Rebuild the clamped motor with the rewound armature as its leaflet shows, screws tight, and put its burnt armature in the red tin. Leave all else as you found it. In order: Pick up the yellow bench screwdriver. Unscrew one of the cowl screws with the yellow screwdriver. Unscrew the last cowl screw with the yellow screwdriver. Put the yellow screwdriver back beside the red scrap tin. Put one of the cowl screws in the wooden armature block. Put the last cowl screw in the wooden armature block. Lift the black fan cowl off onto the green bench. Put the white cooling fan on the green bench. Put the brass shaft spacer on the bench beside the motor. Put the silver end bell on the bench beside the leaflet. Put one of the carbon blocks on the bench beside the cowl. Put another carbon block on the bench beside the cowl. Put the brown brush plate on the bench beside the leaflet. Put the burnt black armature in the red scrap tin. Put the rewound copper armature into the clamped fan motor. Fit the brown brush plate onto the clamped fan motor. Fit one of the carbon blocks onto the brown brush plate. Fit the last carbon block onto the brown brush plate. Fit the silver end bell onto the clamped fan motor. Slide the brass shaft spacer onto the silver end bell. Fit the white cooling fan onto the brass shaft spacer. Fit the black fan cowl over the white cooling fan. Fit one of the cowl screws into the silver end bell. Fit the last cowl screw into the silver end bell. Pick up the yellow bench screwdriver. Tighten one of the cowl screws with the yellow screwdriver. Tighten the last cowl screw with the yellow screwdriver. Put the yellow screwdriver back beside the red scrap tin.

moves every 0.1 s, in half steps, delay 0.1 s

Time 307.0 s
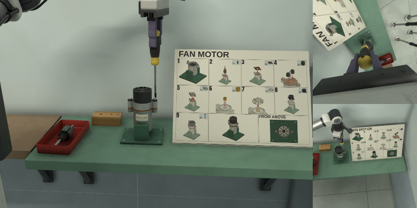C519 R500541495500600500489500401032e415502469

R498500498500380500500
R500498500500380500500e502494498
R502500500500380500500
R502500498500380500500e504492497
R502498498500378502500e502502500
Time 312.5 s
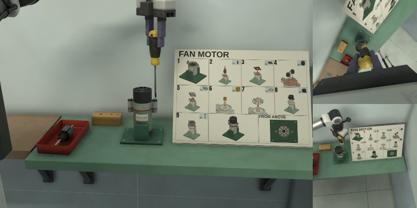C519 R500541495500600500585500447032e415499468

R500498498500380502500
R500498500502380500500e502502502
R500498502502378500500
R500500502500378500500e502494498
R502500500500380500500e502504502
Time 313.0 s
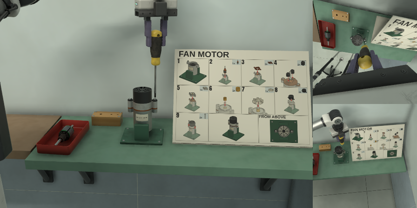C519 R500541495500600500585500553032e416499467

R502502500500380500500
R500506502500388500500
R500508502500430500500
R500510500500482500500
R500508500500544500500
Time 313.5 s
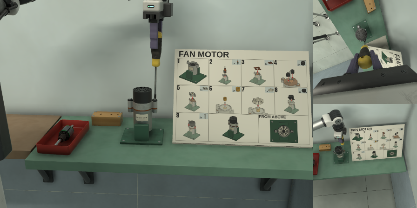C519 R501542495500600500527500596032e416498467

R500504498500594500500e498526512
R500504498500618500500
R500504500498622498500
R500504500498622498500
R500504500498622498500
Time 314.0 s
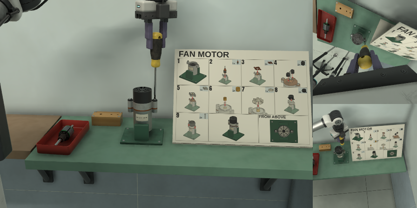C519 R500542495499600500595500530032e416504470

R500504500500622498500
R500504500500622498500e495508505
R500504500500622498500
R500504502498622498500
R500504502498622498500
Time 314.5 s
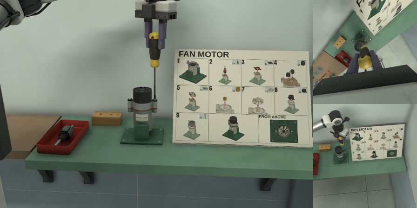C519 R500542495499600500569501427032e416507471

R500504502498622498500
R502504500500622498500
R502504500500622498500
R502504502498622498500
R502504502498614498500
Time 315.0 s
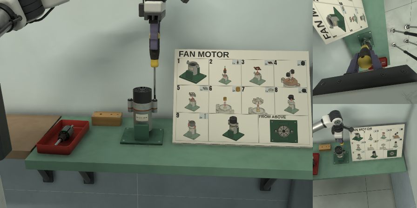C519 R500542495499600500466500406032e417510472

R502504500500574498500
R502504500500530498500
hold
hold
R502504500500552498500e498490498
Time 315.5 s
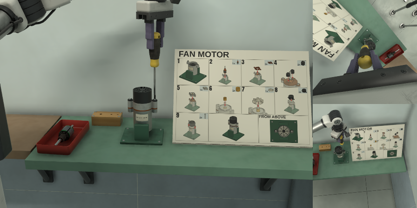C519 R500542495500600500438500422032e417511472

R504504499498600498500
R504504499498620498500
R504504499498614500500
R502504500498574498500
R502504500
